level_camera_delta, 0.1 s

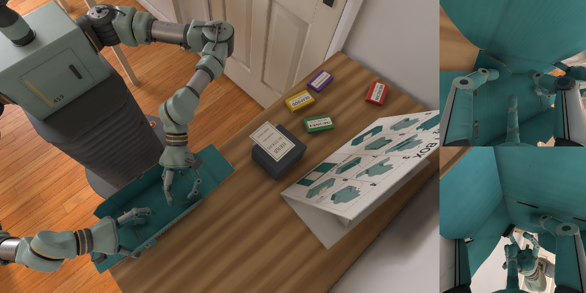R -257 764 124, 74 60 32, -32 -11 94, 71, tips 0 -45 146, 35 20 145, -39 22 147. L -174 747 202, -7 60 -80, -24 -78 -57, 56, tips 0 36 146, 32 -18 146, -31 -18 147. Base. Camera 804, -7 90 43, 100 7 0

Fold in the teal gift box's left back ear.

R498518501498499501532t500503500i553505490m500500500 L505497514502509516501t500500500i501498500m500500500 B500500500
